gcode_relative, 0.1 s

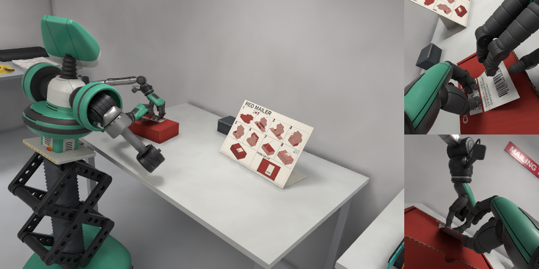R 484 -20 129, 82 6 -58, 58 3 82, 30, tips 15 24 124, 24 69 125, 6 69 125, -10 40 66, -21 39 60. L 567 -6 89, 0 -1 -100, -27 96 -1, 12, tips 17 -33 124, 23 -60 125, 6 -60 125, -10 -40 66, -21 -39 60. Base. Camera -749 -1347 858, 72 55 -42, 63 -77 6

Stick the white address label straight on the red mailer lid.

T1 G91 G1 X0.0 Y0.0 Z0.0 A0.0 B0.0 C0.0 S29.7
T2 G91 G1 X0.0 Y0.0 Z0.0 A0.0 B0.0 C0.0 S15.0
T2 M100 (thumb) -1.3 -0.8 -0.1
